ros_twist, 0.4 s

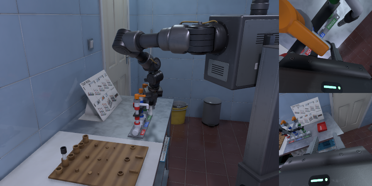R 605 -215 293, 66 67 -35, 71 -70 0, 48. L 529 249 158, 36 -4 -93, -11 -99 0, 34. Camera -646 788 682, 88 -35 -33, -37 -93 -1

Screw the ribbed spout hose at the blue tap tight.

right_twist: {linear: {x: 0.000, y: 0.000, z: 0.000}, angular: {x: 0.00, y: 0.00, z: 0.00}}
right_gripper: {position: 0.048}
left_twist: {linear: {x: 0.000, y: 0.000, z: 0.000}, angular: {x: 0.00, y: 0.00, z: -0.01}}
left_gripper: {position: 0.000}
